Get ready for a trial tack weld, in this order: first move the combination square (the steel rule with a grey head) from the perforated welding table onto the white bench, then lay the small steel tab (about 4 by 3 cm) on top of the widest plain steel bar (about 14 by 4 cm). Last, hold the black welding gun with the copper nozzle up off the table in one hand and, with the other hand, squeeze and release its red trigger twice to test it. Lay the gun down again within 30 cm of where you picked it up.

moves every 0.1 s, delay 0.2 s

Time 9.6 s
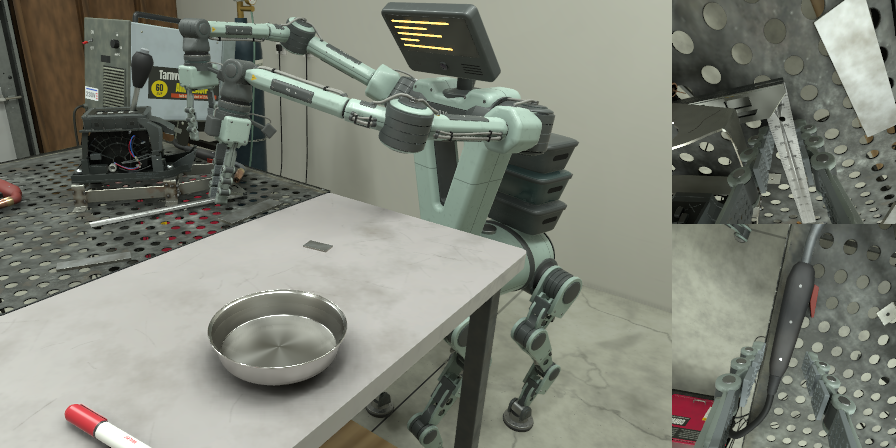C523 R417582593500600500435500424045e474529656 L440596515478597490551502414025e532556494

L505497493498500500500e504493495
L508495488496500500500e505492493
L510493485495500500500
L513495479496500500500
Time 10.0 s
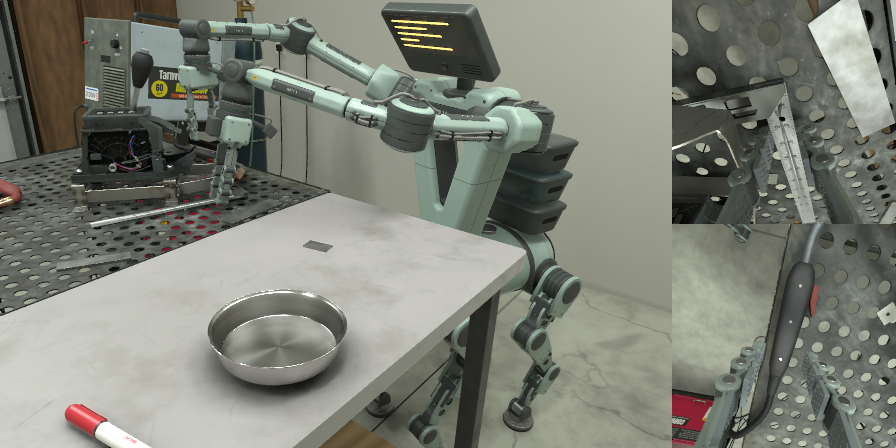C523 R417582593500600500435500424045e474529656 L442595513478597487551500414025e533554491

L516496474498500499500
L518497471
L520497470
L527492470503500500500e528499472
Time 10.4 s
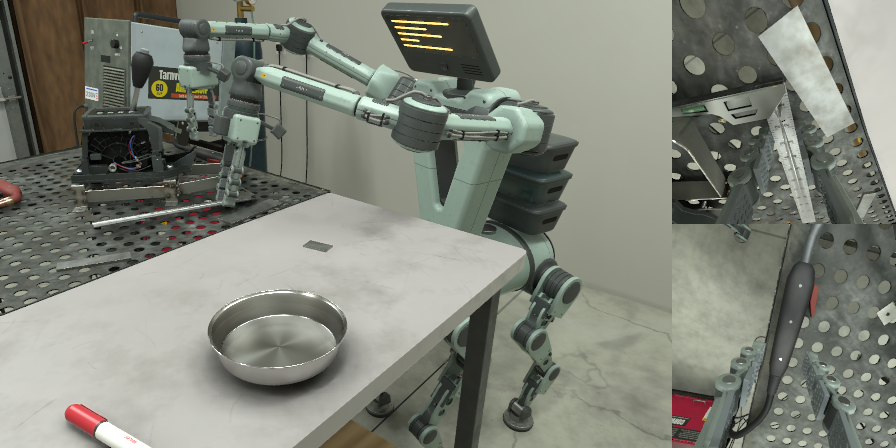C523 R417582593500600500435500424046e474529656 L447594505479596482551495414025e538554486

L533486473505499501500e534496470
L538485477505495501500
L542489481504491500500
L545494485502487499500
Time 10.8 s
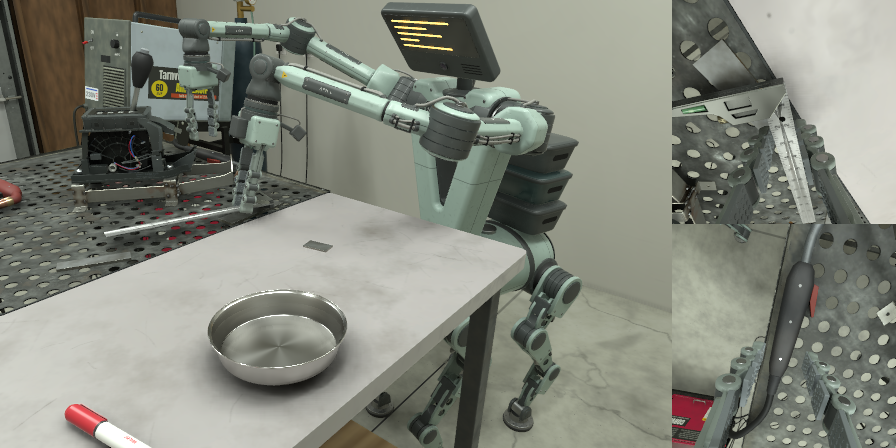C523 R417582593500600500435500424045e474529656 L461590490478597486552500415025e554554471

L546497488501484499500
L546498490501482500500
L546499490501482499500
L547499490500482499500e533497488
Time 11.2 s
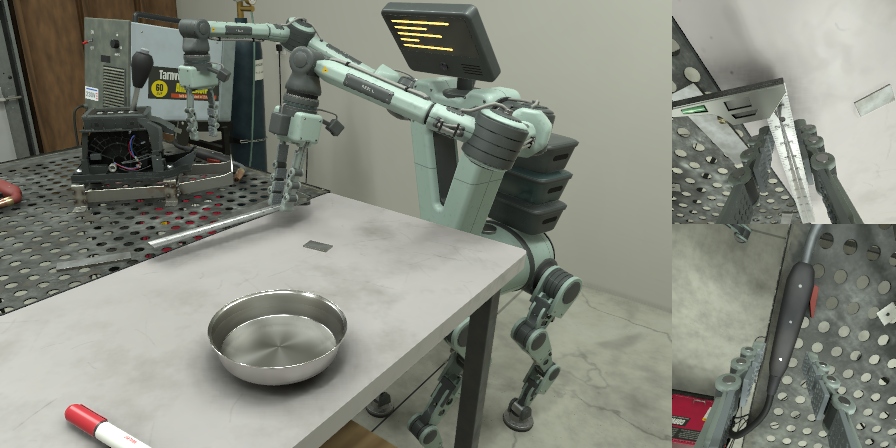C523 R417582593500600500435500424046e474529656 L481588484480597484569502427025e569555461

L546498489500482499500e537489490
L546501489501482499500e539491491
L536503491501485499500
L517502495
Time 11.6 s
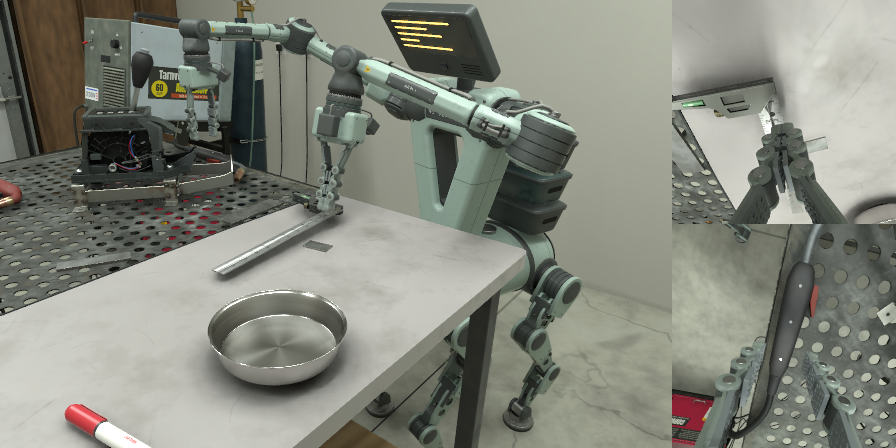C523 R417582593500600500435500424046e474529656 L501587479485597480586502449000e586553456

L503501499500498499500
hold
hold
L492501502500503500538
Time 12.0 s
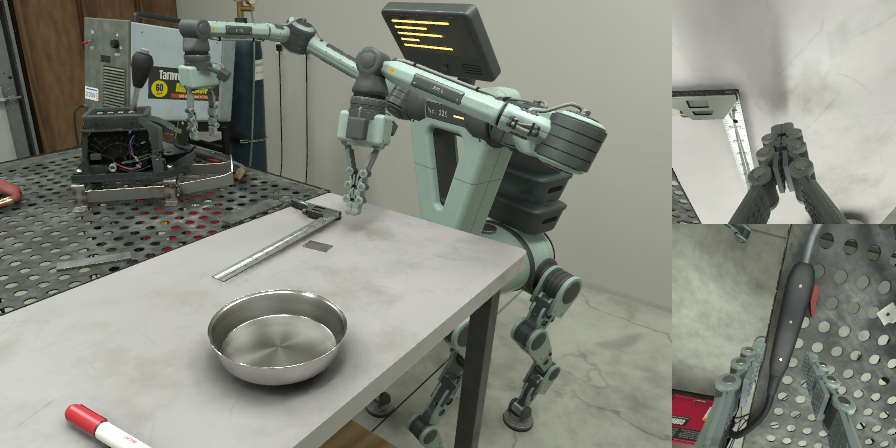C523 R417582593500600500435500424045e474529656 L508588477487597479591502458000e590553455

L484501505500506500500
L478502507500507499500
L476502508499507499500
L476503508499508499500
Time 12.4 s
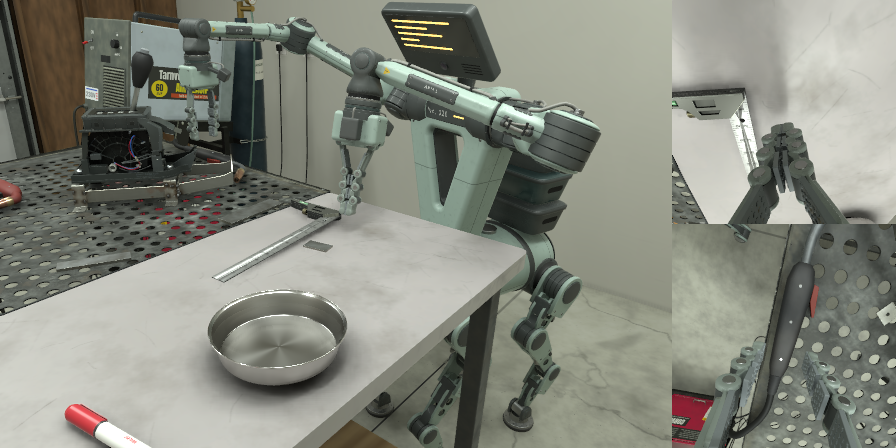C523 R417582593500600500435500424045e474529656 L505588478487597479589502454000e587553456

L478504507500508499500
L485510505500505500500
L493514502
L498513501500501501500
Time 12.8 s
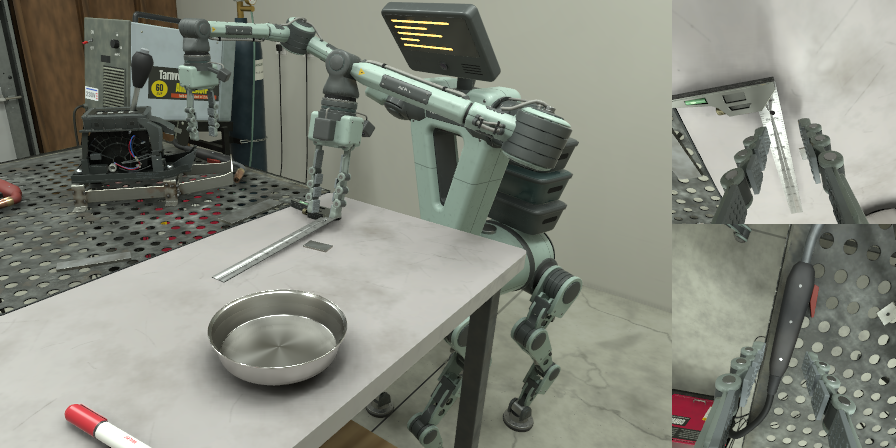C523 R417582593500600500435500424046e474529656 L494590481487597480583500444038e577553459

L500510500500501500500
L500505500
hold
hold
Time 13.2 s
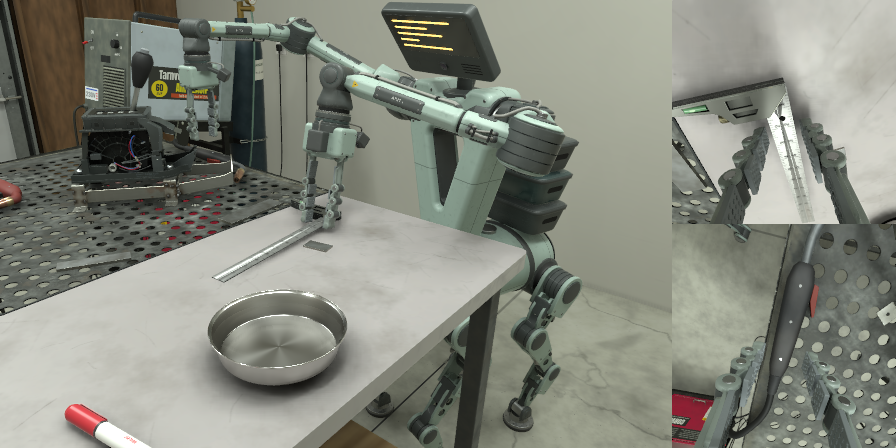C523 R417582593500600500435500424046e474529656 L492595482486597480581500442038e576556459

L500500500500500500462
hold
hold
hold
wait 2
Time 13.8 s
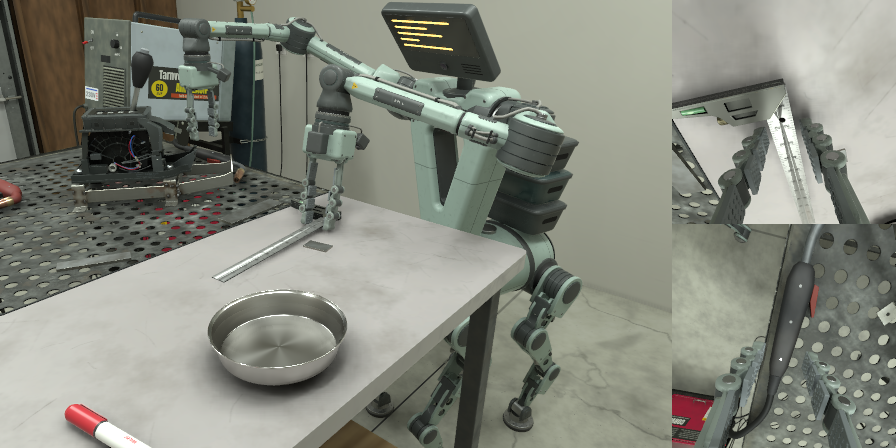C523 R417582593500600500435500424046e474529656 L492595482486597480581500442033e576556459

hold
hold
hold
hold
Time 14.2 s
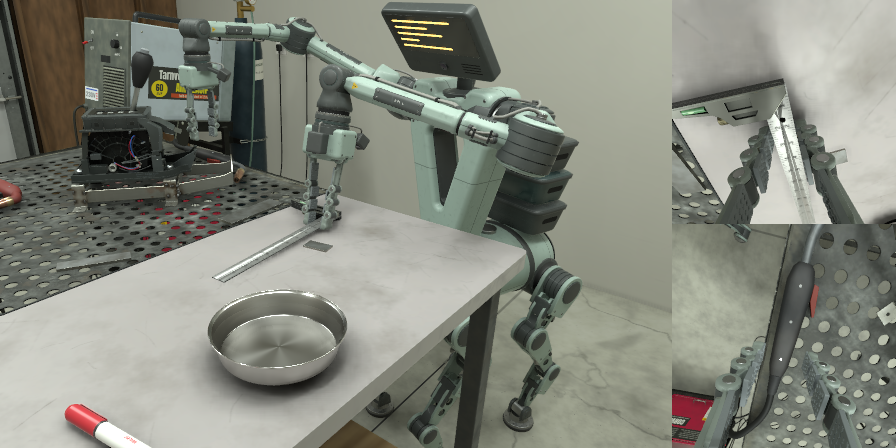C523 R417582593500600500435500424046e474529656 L492595482486597480581500442025e576556459

L501491500
L503482499500499500500
L514478495500495501500e512488498
L527481490500490501500e523489495
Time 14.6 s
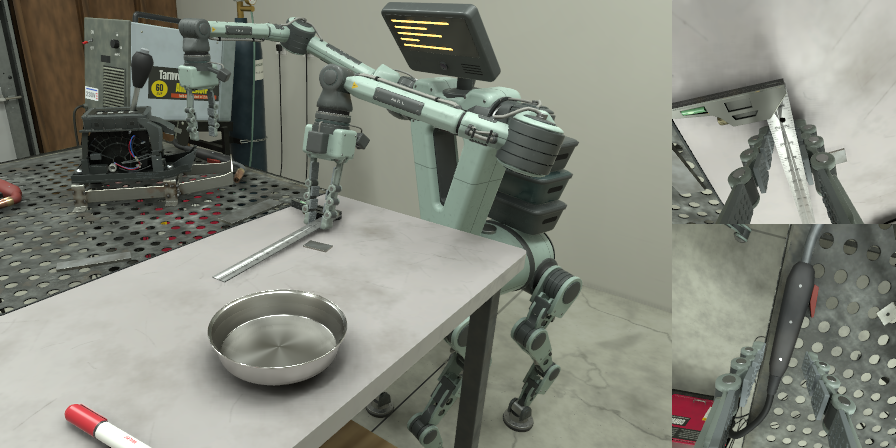C523 R417582593500600500435500424046e474529656 L493593482486597480581500442025e576554459

L538490486500486501500e534490493
L544500484500485500500e541495492
L545506484500489499500e543503492
L541510486500494499500e539509494
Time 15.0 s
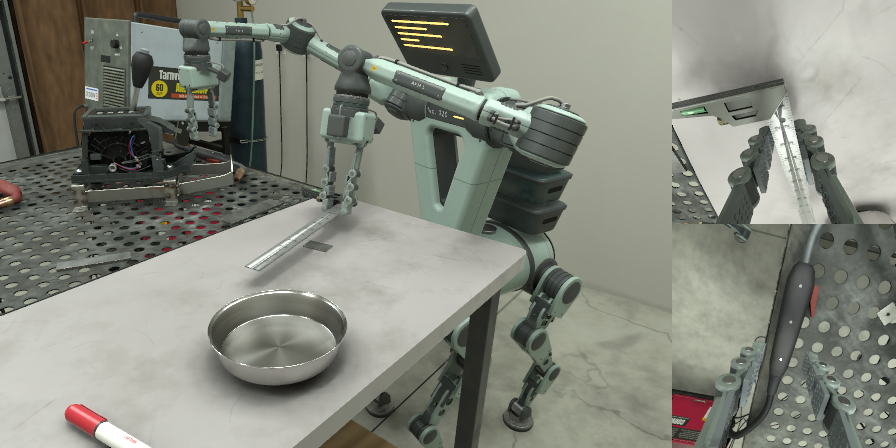C523 R417582593500600500435500424045e474529656 L503587478488597478589501454025e585551457

L530509489e532509496
L519507493
L510504497
hold
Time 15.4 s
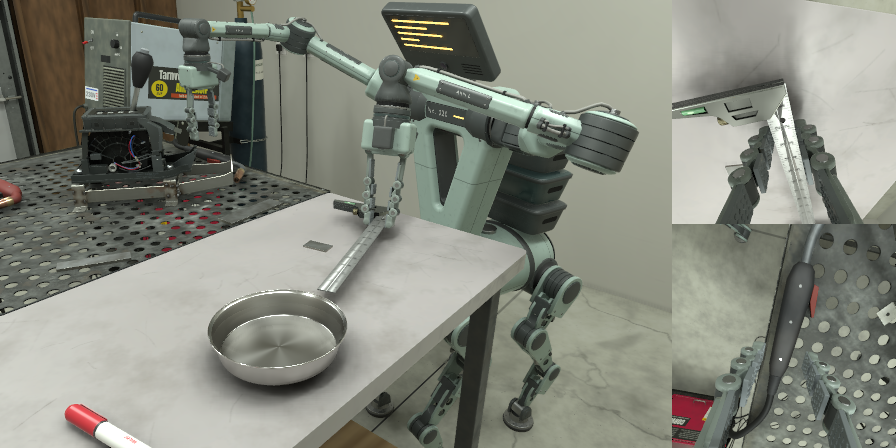C523 R417582593500600500435500424046e474529656 L521591471490597477593501464025e603553454

hold
hold
hold
L499502500
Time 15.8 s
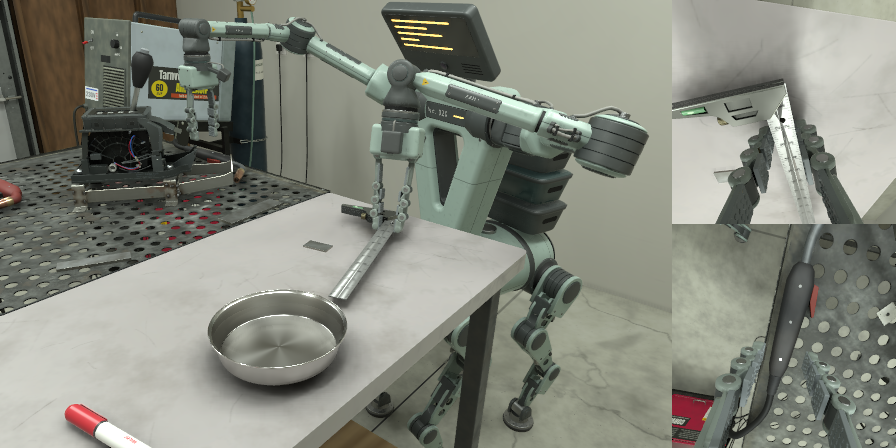C523 R417582593500600500435500424045e474529656 L523592471491597477593500464025e605554454

L499506500500499501500
L500507500
L501506500500500500515
hold
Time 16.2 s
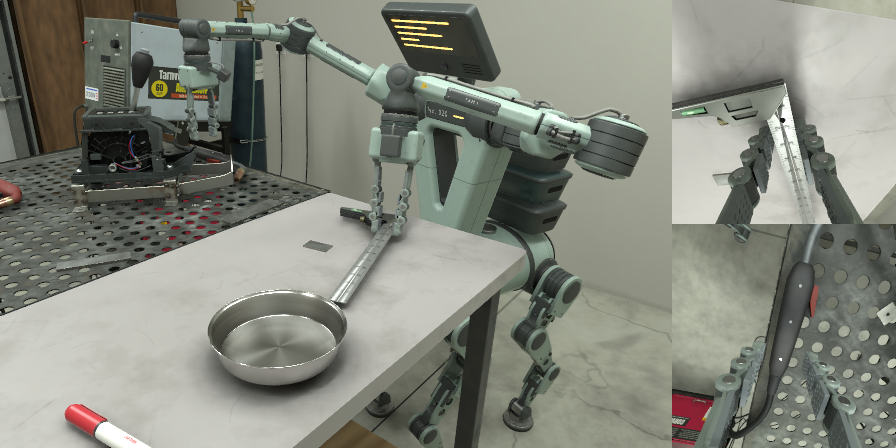C523 R417582593500600500435500424045e474529656 L523594470491597477593500464025e605555454

hold
hold
hold
hold
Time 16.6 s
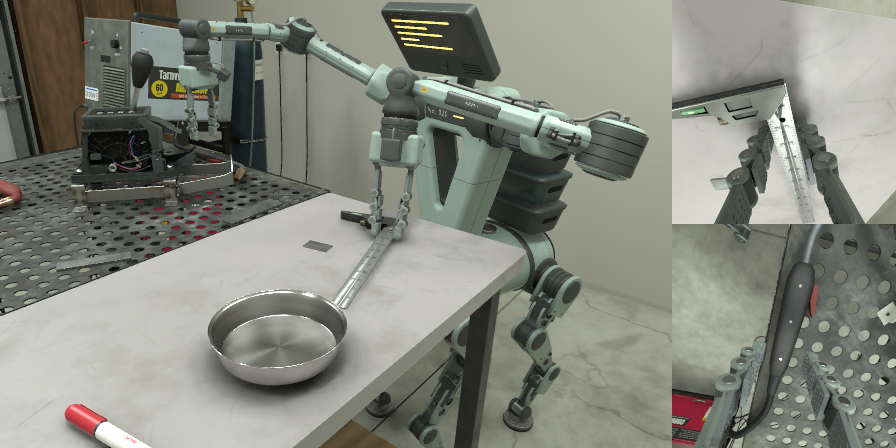C523 R417582593500600500435500424045e474529656 L523595471491597477593500464032e605555454

hold
hold
L500491500
L497481499501500500519
L487478497504502498500
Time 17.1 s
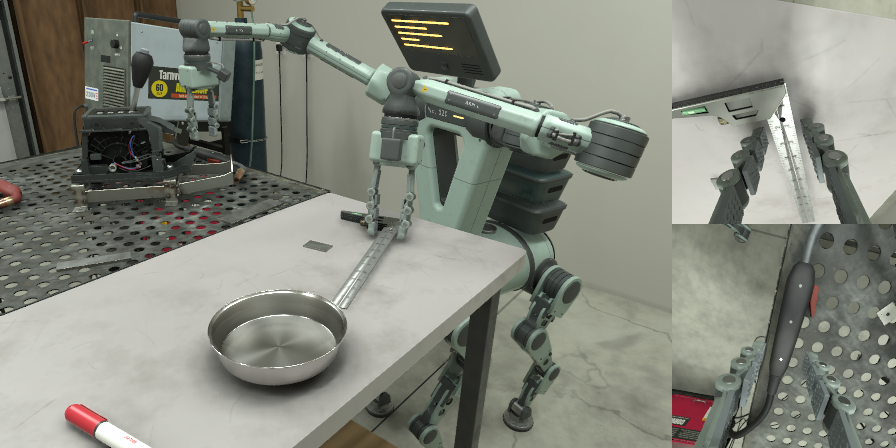C523 R417582593500600500435500424045e474529656 L523595471491597477593500464040e606555454

L474482493507504496500
L462492488509504496500
L454501486509504497500e460496506
L453507486508504497500e457495509
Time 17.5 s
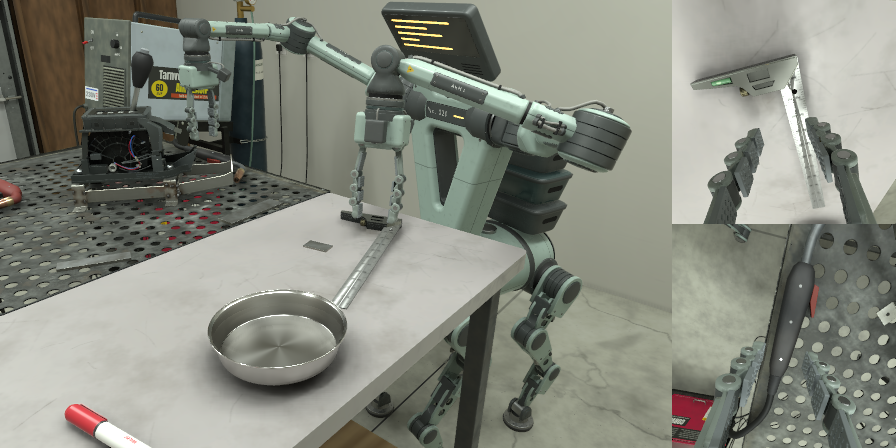C523 R417582593500600500435500424046e474529656 L515586468494599485592500461057e598552455

L458509488507504497500
L469511491505503498500
L481512494503502499500
L491508497
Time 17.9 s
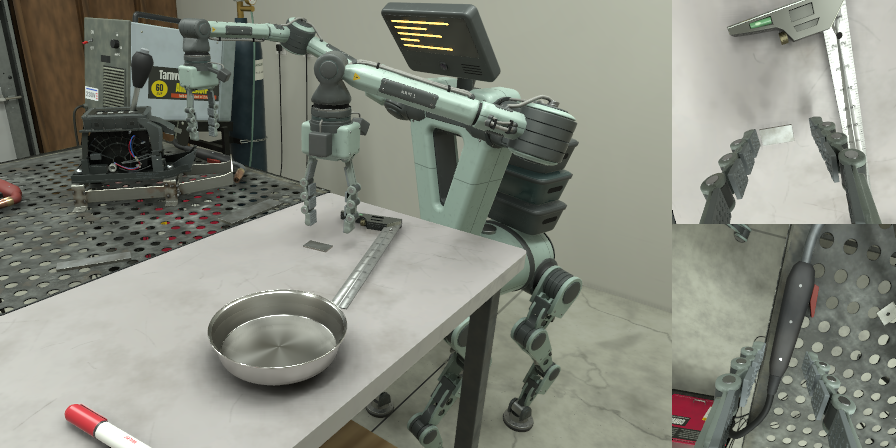C523 R417582593500600500435500424046e474529656 L496589463500600499590500456059e580551458

hold
hold
hold
L501506497500501501500
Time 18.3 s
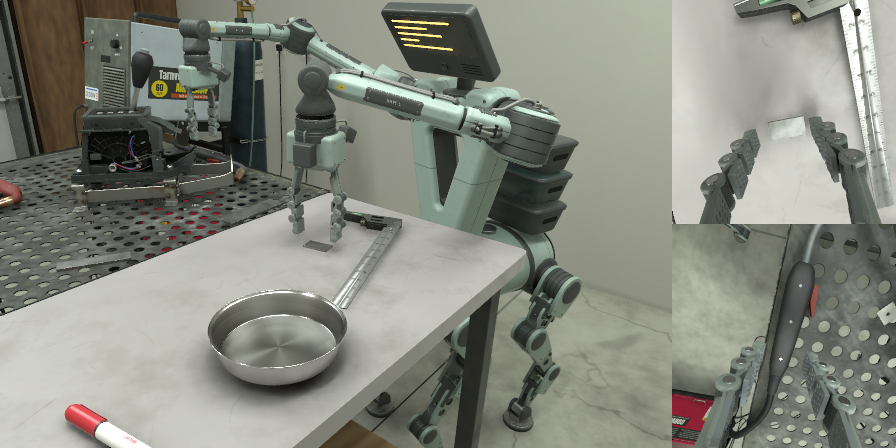C523 R417582593500600500435500424046e474529656 L492592462500600501589500454059e574552460

L502512496500502501500
L502512497499502500500
L501509499
L500505500500500500500
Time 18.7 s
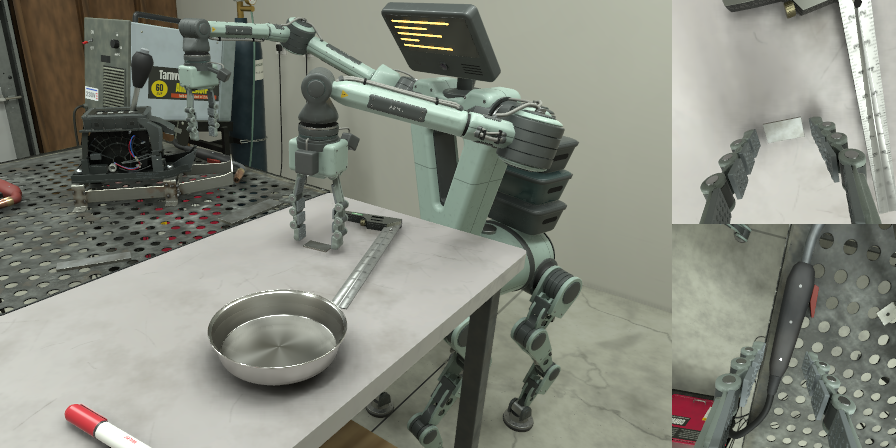C523 R417582593500600500435500424046e474529656 L493595460499600500588501453059e576554459

hold
hold
L500502500500500500479
hold
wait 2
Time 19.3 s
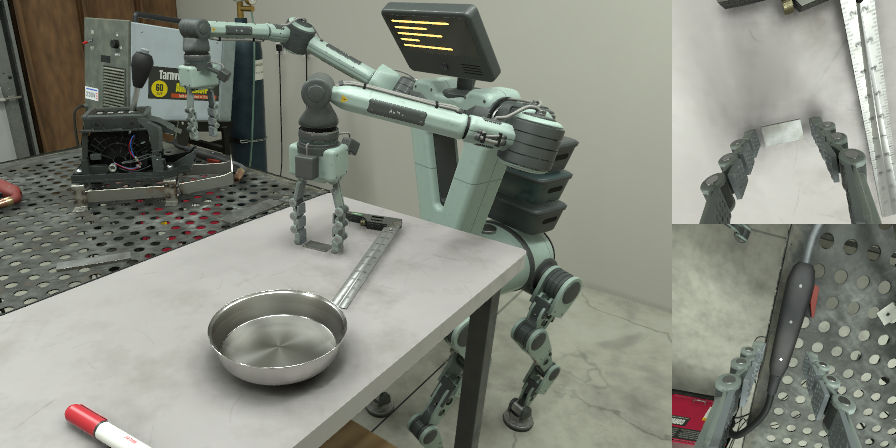C523 R417582593500600500435500424045e474529656 L493596460500600499588500452059e576554459

hold
hold
hold
hold
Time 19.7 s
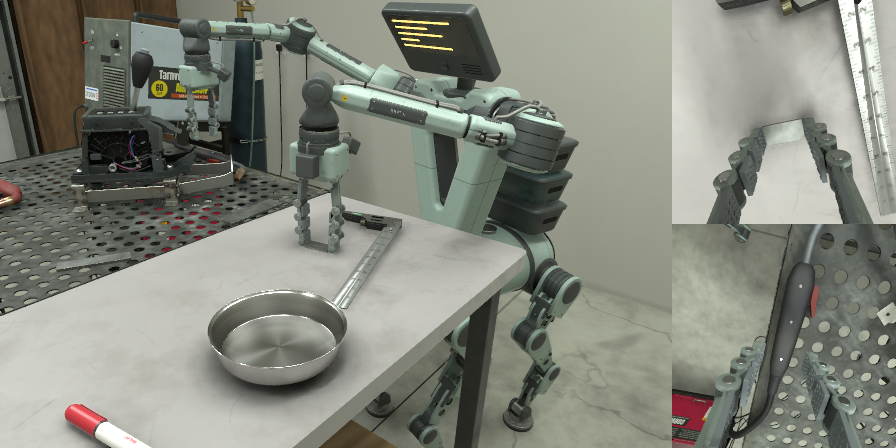C523 R417582593500600500435500424046e474529656 L493596460500600499588500452044e576554459

L499503500501500500492
hold
hold
hold
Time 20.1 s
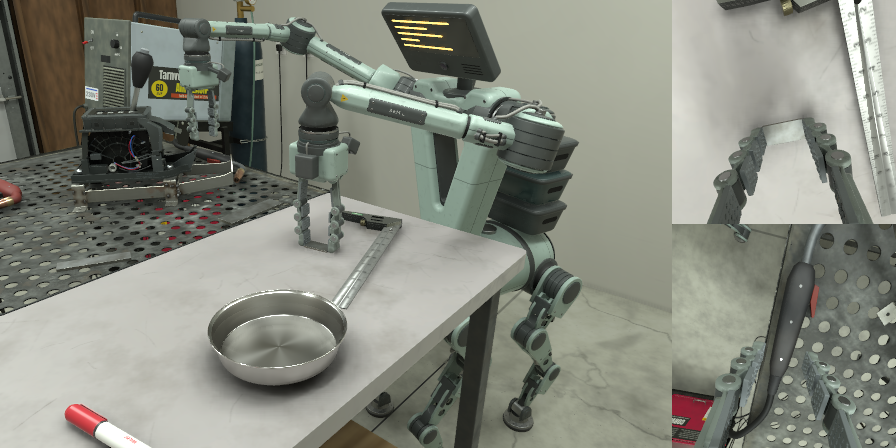C523 R417582593500600500435500424045e474529656 L493596460500600500588500452044e576554459

hold
hold
hold
L500496500500498500500
L500488501500496500500
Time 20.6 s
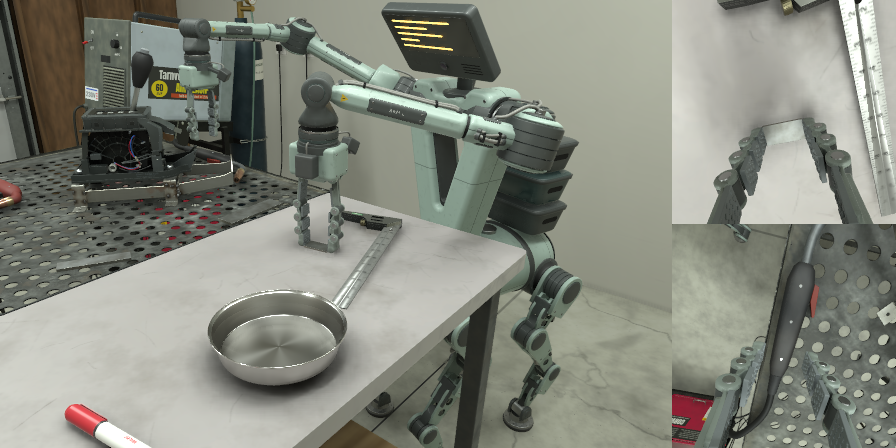C523 R417582593500600500435500424045e474529656 L493596460500600500588500452043e576554459

L499480502500492501500
L497479504500487501500
L492485509500484500500
L489493513500483499500e487490507
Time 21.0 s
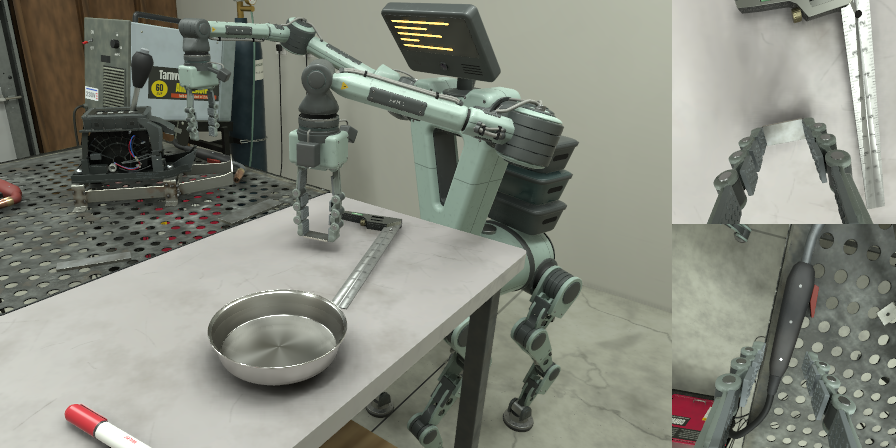C523 R417582593500600500435500424046e474529656 L493590461499600500592501461043e575552459

L486497517500483500500
L484499519500483501500
L484501520500482500500
L483501520500482500500
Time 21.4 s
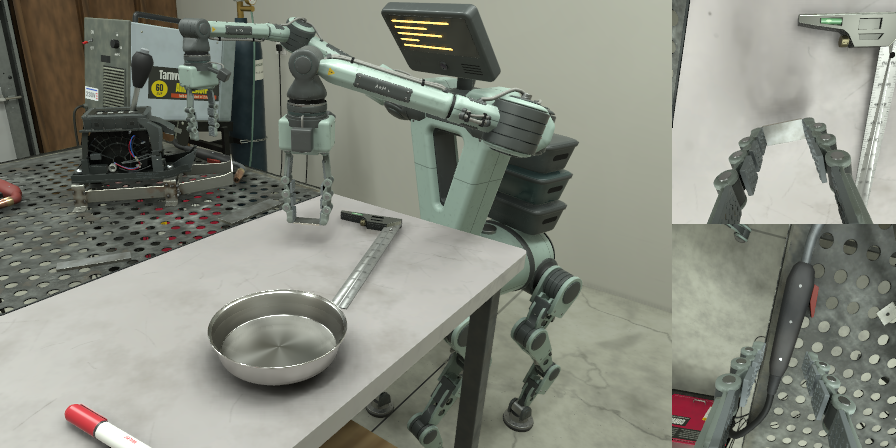C523 R417582593500600500435500424045e474529656 L487587467499600500599501486043e570549462

L483500520500483500500
L483500520500483501500
L484501520500483501500
L484501520500483500500
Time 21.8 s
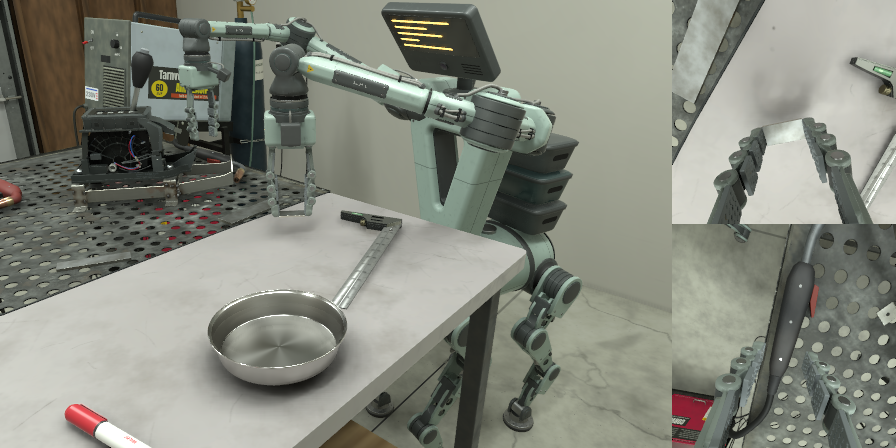C523 R417582593500600500435500424046e474529656 L479587477500600499598500517043e561548468

L483500521500483500500
L483500521500483501500e483494513
L483500520500483501500
L484500519500483500500
